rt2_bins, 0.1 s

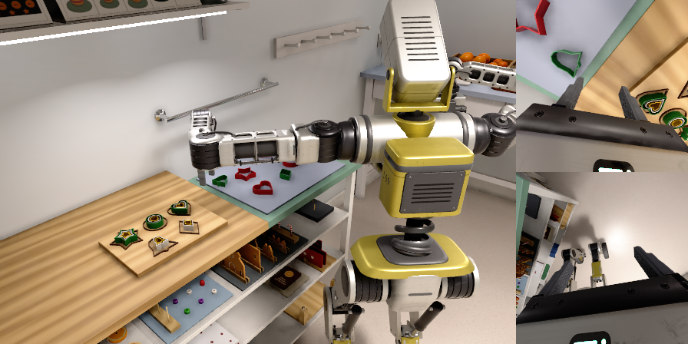R 336 -224 201, 0 0 -100, 0 -100 0, 110. L 314 562 71, 0 0 -100, -94 33 0, 65. Base. Camera -902 410 722, 88 -2 -47, -3 -100 -3

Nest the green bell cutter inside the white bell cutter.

0 128 128 128 128 128 128 0 138 121 127 128 126 120 104 128 128 128
